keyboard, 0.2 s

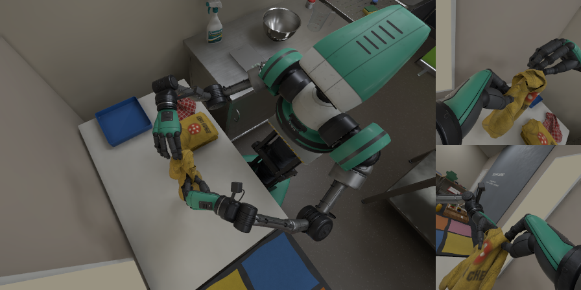R -94 601 252, 10 75 -66, 10 -66 -74, 0, tips 16 36 124, 21 51 126, 8 49 126, -13 47 122, -28 49 110. L -56 676 207, -33 48 82, 94 11 31, 0, tips 14 -41 125, 21 -52 126, 2 -47 125, -13 -47 122, -28 -49 110. Base. Camera 1916, 5 90 43, 100 -5 0

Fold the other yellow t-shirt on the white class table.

R> a2 f1 s1 e3 L> d3 r4 s10 k3 q1 j1
